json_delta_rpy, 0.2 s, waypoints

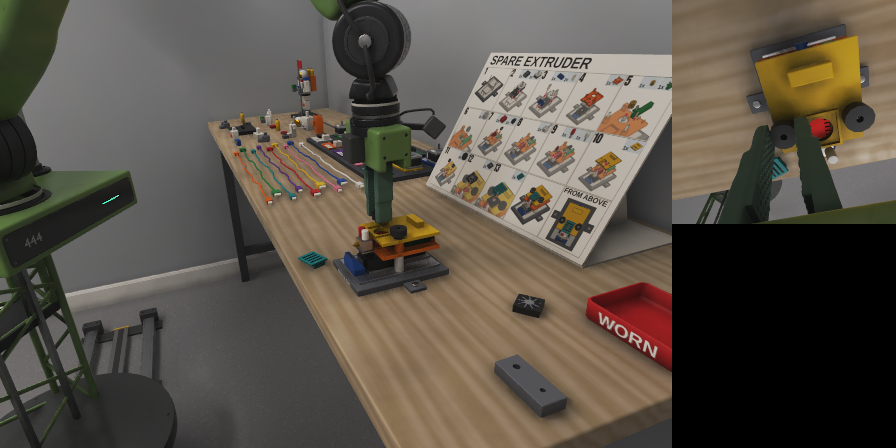R 772 -40 68, 0 0 -100, 52 -86 0, 20. Base. Camera 846 -644 317, -21 90 -38, 98 20 -7

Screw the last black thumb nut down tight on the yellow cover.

{"arm": {"position": {"x": -0.2, "y": 0.7, "z": 0.0}, "rotation": {"roll": 0.0, "pitch": 0.0, "yaw": -18.0}, "grip": 0.12}}
